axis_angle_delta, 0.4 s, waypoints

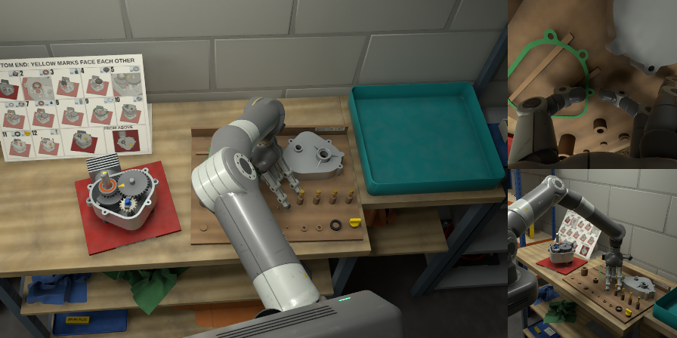R 704 -23 23, 0 0 -100, -79 -62 0, 19, tips 0 -22 158, 30 122 159, 0 20 160, -30 124 157. Base. Camera -160 240 1441, 52 -15 -84, -21 -98 4

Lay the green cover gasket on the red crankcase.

position: -1.2 -0.8 -0.1; rotation: -0.61 0.79 0.02 0.1; gripper: 1.9; thumb: 0.0 -0.1 0.0; index: 0.0 0.3 -0.3; middle: 0.0 0.0 0.0; ring: 0.0 0.0 0.0
